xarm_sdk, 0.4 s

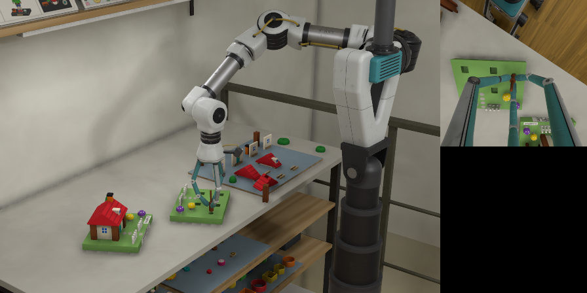R 362 272 57, 0 0 -100, -11 99 0, 10, tips 0 -13 199, 9 5 199, -10 5 199. Base. Camera -922 1676 1001, 62 -69 -37, -75 -66 0
arm.set_servo_cartesian([361.5, 272.2, 57.3, -179.8, 0.2, -174.0])
arm.set_gripper_position(49)
arm.move_thumb(0.0, -13.4, 199.0)
arm.move_index(9.0, 4.7, 199.4)
arm.move_middle(-9.6, 4.7, 199.4)
base.move(0.0, 0.0, 0.0)

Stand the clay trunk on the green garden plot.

arm.set_servo_cartesian([361.0, 272.2, 56.6, -179.2, 2.0, -157.5])
arm.set_gripper_position(0)
arm.move_thumb(0.0, -8.3, 197.2)
arm.move_index(3.1, 1.3, 197.3)
arm.move_middle(-3.2, 0.8, 197.2)
base.move(-0.1, -0.2, 0.0)
